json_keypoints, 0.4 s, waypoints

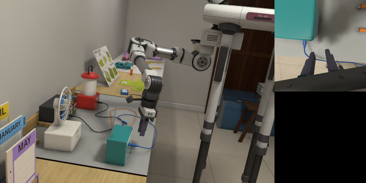R 371 482 866, 10 6 -99, 54 -84 0, 27. Base. Camera 38 1517 1367, 33 -90 -28, -92 -37 11
{"arm": {"points": [358.7, 474.8, 985.1, 358.2, 502.0, 865.8, 383.4, 462.5, 865.9]}, "base": [0.0, 0.0, 0.000]}

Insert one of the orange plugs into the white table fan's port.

{"arm": {"points": [407.5, 405.4, 972.6, 400.5, 436.3, 854.6, 440.2, 411.7, 855.0]}}
